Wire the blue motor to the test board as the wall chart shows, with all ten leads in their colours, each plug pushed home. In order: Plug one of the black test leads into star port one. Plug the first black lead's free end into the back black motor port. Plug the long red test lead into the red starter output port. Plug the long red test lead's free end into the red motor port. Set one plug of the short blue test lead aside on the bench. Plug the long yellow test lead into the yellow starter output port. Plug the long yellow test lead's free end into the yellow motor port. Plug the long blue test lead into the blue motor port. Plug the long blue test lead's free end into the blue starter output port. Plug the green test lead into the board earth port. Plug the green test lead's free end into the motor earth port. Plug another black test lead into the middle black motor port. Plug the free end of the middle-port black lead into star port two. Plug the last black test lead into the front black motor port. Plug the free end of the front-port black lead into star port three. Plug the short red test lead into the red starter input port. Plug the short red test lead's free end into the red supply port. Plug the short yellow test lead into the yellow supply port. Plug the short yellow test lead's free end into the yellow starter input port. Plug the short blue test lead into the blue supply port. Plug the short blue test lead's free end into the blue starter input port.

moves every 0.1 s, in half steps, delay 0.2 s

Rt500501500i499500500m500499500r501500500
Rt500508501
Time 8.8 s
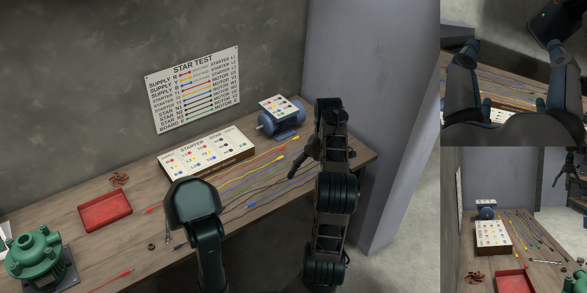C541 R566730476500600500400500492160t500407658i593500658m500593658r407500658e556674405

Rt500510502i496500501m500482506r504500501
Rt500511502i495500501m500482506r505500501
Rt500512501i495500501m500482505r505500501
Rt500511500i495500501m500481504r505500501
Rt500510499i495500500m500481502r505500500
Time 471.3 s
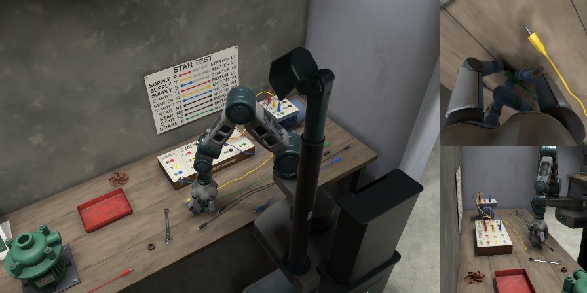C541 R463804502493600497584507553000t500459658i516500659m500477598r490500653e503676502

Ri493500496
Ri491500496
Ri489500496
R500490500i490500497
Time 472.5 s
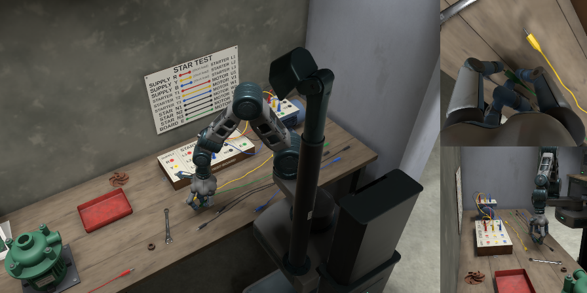C541 R463796502494600496584507553000t500460658i517500660m500477598r491500653e509672502

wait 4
Rt500513501i502500498r515500490
Rt500512502i505500499
Rt500512502i505500499
Rt500514500i497500497r508500494
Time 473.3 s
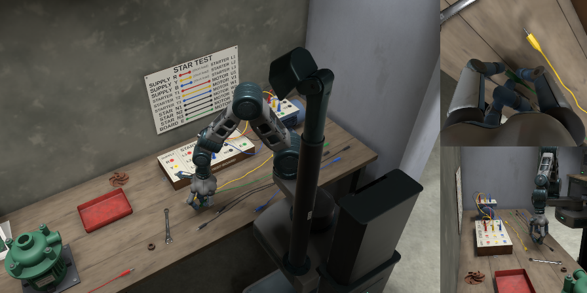C541 R463796502494600496584507553000t500467659i521500660m500477598r496500650e509672502

Rt500515498i491500496r506500495
Rt500519495r505500496
Rt500521491r505500496
hold
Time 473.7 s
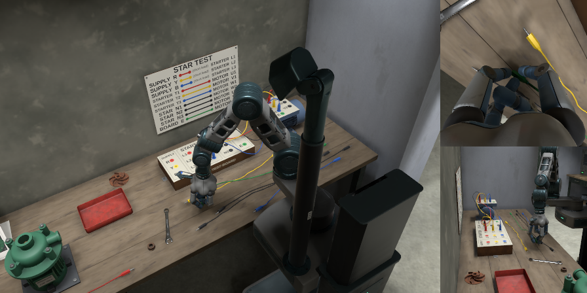C541 R463796502494600496584507553000t500483659i526500660m500477598r504500644e509672502

Rt500494500
hold
hold
hold
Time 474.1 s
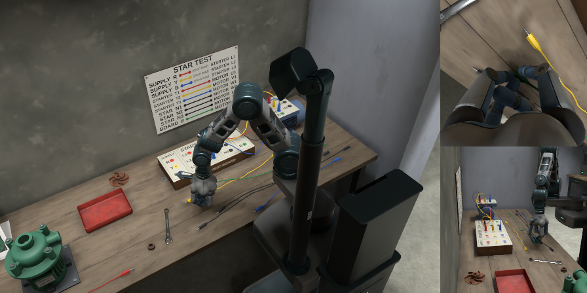C541 R463796502494600496584507553000t500488657i526500660m500477598r505500643e509672502

hold
hold
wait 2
R502502501499504504500
R502504501497512510500
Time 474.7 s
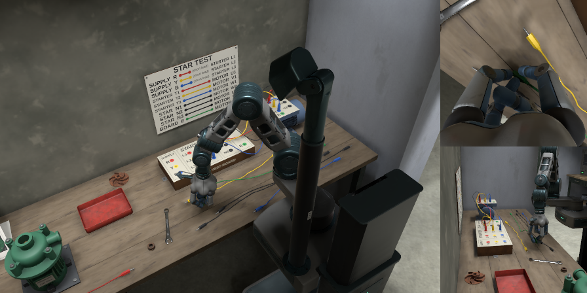C541 R463796502494600496584507553000t500484657i526500660m500477598r504500643e509672502

R503506503496520517500
R506508502495526522500
R507508504494528526500
R507508504491528526500
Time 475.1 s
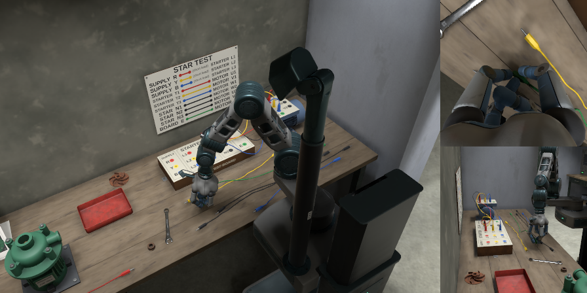C541 R463797503486599495587514546000t500484657i526500660m500477598r504500643e511672503

R506510502489526525500
R503512503489526525500e515510513
R500512500491524524500e514516509
R497512497491520521500e505520507
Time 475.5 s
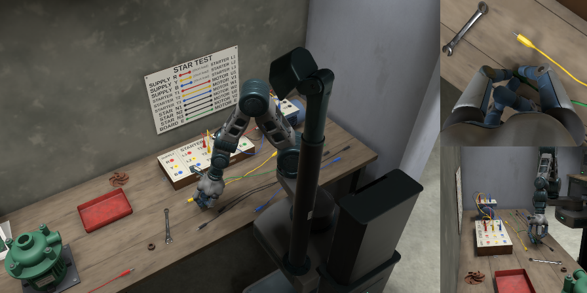C541 R464798503467594494591533526000t500484657i526500660m500477598r504500643e515671505

R491514492493512512500e493516502
R486512491e488516498
R485510490
R486508491
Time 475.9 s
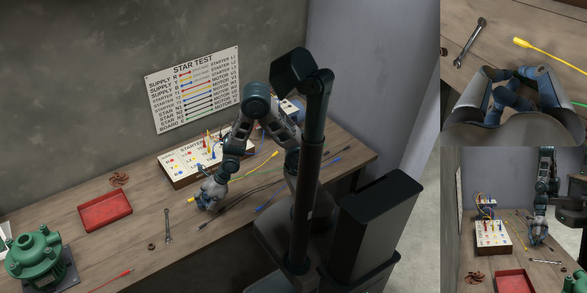C541 R463801502454589494588547511000t500484657i526500660m500477598r504500643e516675506

R490506494
hold
hold
hold
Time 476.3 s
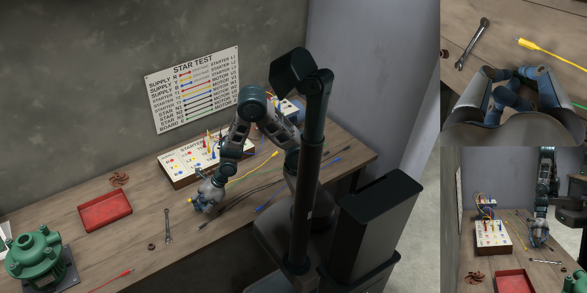C541 R460803501454588494588547511000t500484657i526500660m500477598r504500643e513677505

hold
Rt500488499i494500496r485500509
hold
Rt500486500i494500496r485500509
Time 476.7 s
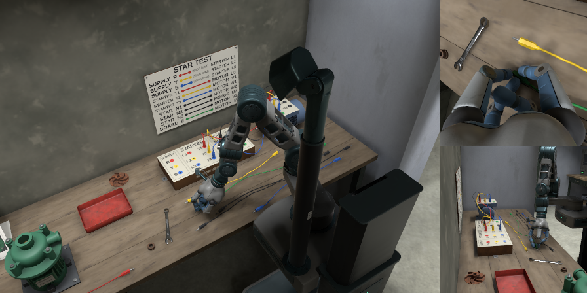C541 R460803501454588494588547511000t500483657i526500660m500477598r504500644e513677505

Rt500490501i498500499r485500508
Ri501500501r485500506
Rr490500503
Ri502500501
